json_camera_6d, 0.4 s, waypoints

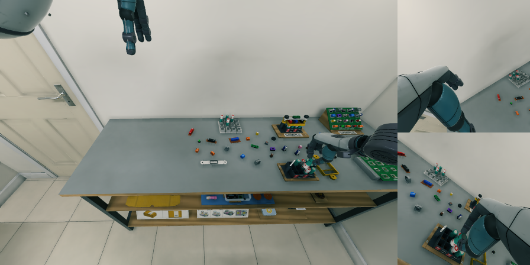R 486 108 602, 6 71 70, -2 -70 72, 4, tips 21 41 152, 24 74 154, 9 56 79. L -168 -258 398, 0 72 70, 2 70 -72, 119, tips 21 14 152, 30 -130 154, 6 -130 154. Base. Camera 646, 0 -72 -70
{"right": {"position": [0.486, 0.108, 0.602], "rotation": [-0.998, 0.054, 0.029, -0.017, -0.698, 0.715], "gripper": 0.004, "thumb": [0.021, 0.041, 0.152], "index": [0.024, 0.074, 0.154], "middle": [0.009, 0.056, 0.079]}, "left": {"position": [-0.168, -0.258, 0.398], "rotation": [1.000, -0.009, 0.015, 0.017, 0.697, -0.717], "gripper": 0.119, "thumb": [0.021, 0.014, 0.152], "index": [0.030, -0.130, 0.154], "middle": [0.006, -0.130, 0.154]}, "base": [0.000, 0.000, 0.000]}

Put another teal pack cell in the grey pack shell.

{"right": {"position": [0.485, 0.116, 0.607], "rotation": [-0.998, 0.055, 0.029, -0.017, -0.698, 0.715], "gripper": 0.000, "thumb": [0.024, 0.055, 0.148], "index": [0.026, 0.060, 0.150], "middle": [0.009, 0.056, 0.079]}, "left": {"position": [-0.168, -0.258, 0.398], "rotation": [1.000, -0.009, 0.015, 0.017, 0.697, -0.717], "gripper": 0.119, "thumb": [0.021, 0.014, 0.152], "index": [0.030, -0.130, 0.154], "middle": [0.006, -0.130, 0.154]}, "base": [0.000, 0.000, 0.000]}
